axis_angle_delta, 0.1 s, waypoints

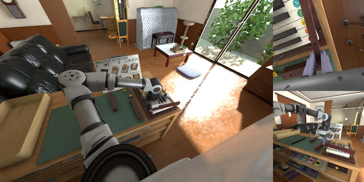R 542 -250 109, 0 1 -100, -99 12 0, 13. Base. Camera 245 -30 661, 65 -25 -72, -37 -93 0

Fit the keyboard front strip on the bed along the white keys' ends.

position: -2.1 -1.0 -2.1; rotation: -0.02 -0.02 1.00 6.0; gripper: 0.0
base: 0.0 0.0 0.0
